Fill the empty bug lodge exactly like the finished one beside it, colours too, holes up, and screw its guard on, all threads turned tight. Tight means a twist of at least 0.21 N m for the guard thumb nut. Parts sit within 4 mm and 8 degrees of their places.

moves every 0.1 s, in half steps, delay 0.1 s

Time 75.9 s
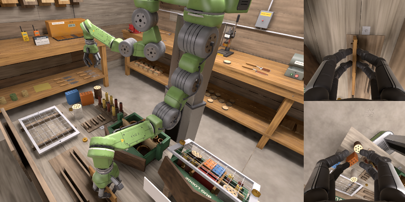C535 R402629540501600500599499487025t518479646i518521647m482521647r482480647e471583509 L467673340500600500431500427006t518511647i518489648m482489648r482511647e523616393

Lt500473485i500538474m500538474r500464475
Li500537475r500465476
Lr500466477
Lt500476486
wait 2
L503484500
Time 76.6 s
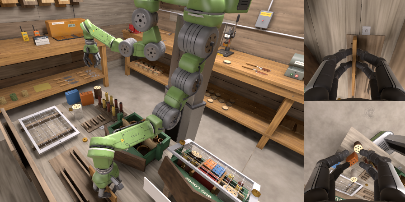C535 R403629540501600500599499487025t518479646i518521647m482521647r482480647e471583509 L467674340500600500431500427002t518509646i518491647m482490646r482509646e523617393

L503468500501500501500
L501444501501496501500
L501424501501488501500
L503408500501476501500e489480488
L503398503501466501500
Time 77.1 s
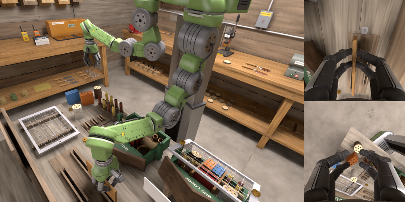C535 R402629540501600500599499487025t518479646i518521647m482521647r482480647e471583509 L467660341499600500436500423002t518509646i518491647m482490646r482509646e523614393

L503400521501462501500
L505414547503462500500
L508444574503462500500
L510474597501460501500
L511492609501460501500
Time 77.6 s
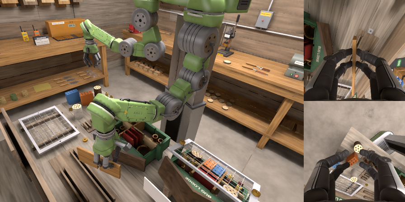C535 R402629540501600500599499487025t518479646i518521647m482521647r482480647e471583509 L468640352498600500466499406002t518509646i518491647m482490646r482509646e524606396

L510498611504462502500
L510500608504462502500
L510502608501460501500
L510502608501460501500
L513500608503462503500
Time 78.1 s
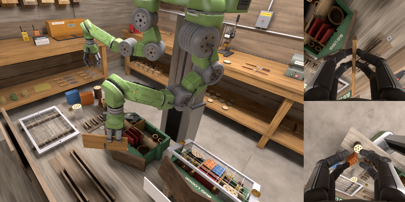C535 R402629540501600500599499486025t518479646i518521647m482521647r482480647e471583509 L471640381496600499501499400002t519509646i518491647m482490646r482509646e538604410

L518500608503460503500
L527500606503460503500
L543500599501460501500
Re500502500 L560500589501462501500e577468497
L578502575501462501500e584478488
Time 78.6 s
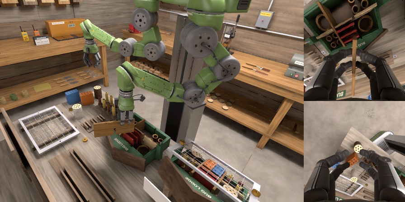C535 R402629540501600500599499487025t518479646i518521647m482521647r482480647e471583509 L478639408495600497536499407002t519509646i518491647m482490646r482509646e552600415

L590502561501462501500e586494478
L601502551503460500500
L600504541503460500500
L591520533501468501500
Re500498500 L574538527500476500500e548520442
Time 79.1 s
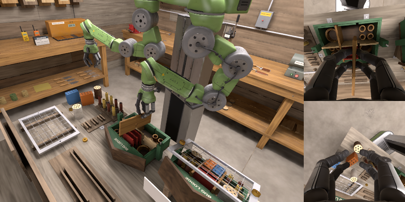C535 R403629540501600500599499486025t518479646i518521647m482521647r482480647e470584509 L501640422494600495566500425002t519509646i518491647m482490646r482509646e574599407

Re500496500 L545542516501486499500e523524463
Re500496500 L518534505e508524488
L504520502
hold
hold
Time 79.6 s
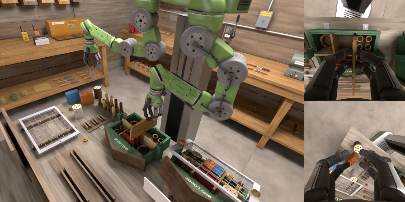C535 R403629540501600500599499487025t518479646i518521647m482521647r482480647e471583509 L509648425495600495572500431002t519509646i518491647m482490646r482509646e581604399

hold
hold
L503508497
L503514497
Re500498500 L501516499503498500500e507516505
L501516499e507516505
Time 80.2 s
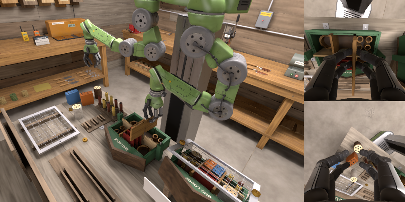C535 R403629540501600500599499487025t518479646i518521647m482521647r482480647e471583509 L509650425495600495572500431002t519509646i518491647m482490646r482509646e582605399

L501514499501500501500e507508502
Re500500500 L503514500e504506499
L503512500
L501512499
L500512497
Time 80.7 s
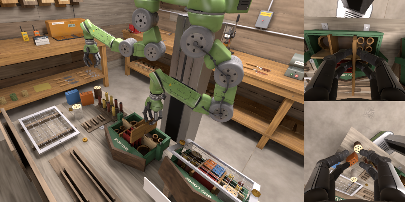C535 R403629540500600500599500486025t518479646i518521647m482521647r482480647e471583509 L510654425495600497573502431002t519509646i518491647m482490646r482509646e583607399

L499512499
L500512500
L503512500
L506508503
L508506506
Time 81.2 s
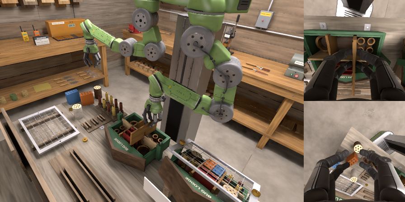C535 R403629540501600500599499486025t518479646i518521647m482521647r482480647e471583509 L509657425495600497573502431002t519509646i518491647m482490646r482509646e583608399

L506504503503500497500
L500502497506500495500
L497502497507500493500
L497504497506500495500
L499506496504500496500
